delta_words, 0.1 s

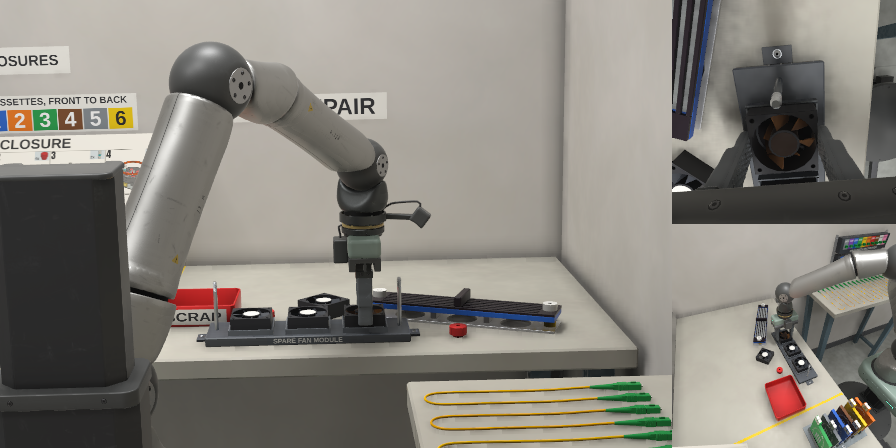R 32 463 1629, 0 100 0, 1 0 -100, 59. Camera 501, 0 20 98, 100 2 0

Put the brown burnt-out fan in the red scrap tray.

R up 21 tipaway 0 close 10
